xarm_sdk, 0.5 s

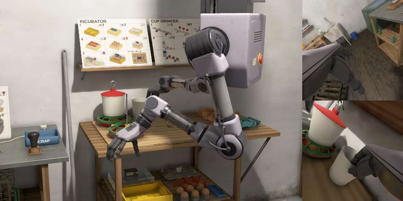R 659 -603 132, 33 -9 -94, 91 -23 34, 0, tips 15 41 124, 21 54 125, 5 53 125, -12 41 58, -27 38 53. L 350 226 125, 12 1 -99, -62 -78 -8, 96, tips 15 12 123, 26 -105 124, 5 -106 125, -16 -106 122, -40 -102 103. Base. Camera -378 1418 641, 44 -87 -21, -89 -45 0
right.set_servo_cartesian([658.8, -602.8, 132.1, 160.1, 0.2, 76.0])
right.set_gripper_position(0)
right.move_thumb(15.2, 40.6, 123.7)
right.move_index(21.0, 54.2, 125.2)
right.move_middle(5.0, 52.9, 125.1)
right.move_ring(-11.6, 40.8, 57.5)
right.move_little(-27.3, 38.4, 53.3)
left.set_servo_cartesian([349.6, 225.9, 125.2, -175.2, -4.9, -38.8])
left.set_gripper_position(850)
left.move_thumb(15.0, 12.0, 123.1)
left.move_index(25.9, -105.4, 124.4)
left.move_middle(5.0, -106.2, 125.3)
left.move_ring(-16.1, -106.4, 121.7)
left.move_little(-39.7, -102.0, 103.2)
base.move(0.0, 0.0, 0.0)

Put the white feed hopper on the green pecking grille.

right.set_servo_cartesian([641.8, -587.7, 184.4, 159.7, 0.0, 77.4])
right.move_thumb(18.1, 61.3, 115.1)
right.move_index(20.1, 43.2, 120.8)
right.move_middle(5.0, 43.0, 120.0)
right.move_ring(-11.5, 41.2, 56.6)
right.move_little(-27.3, 39.2, 51.9)
left.set_servo_cartesian([349.6, 225.7, 125.2, -175.1, -4.9, -38.8])
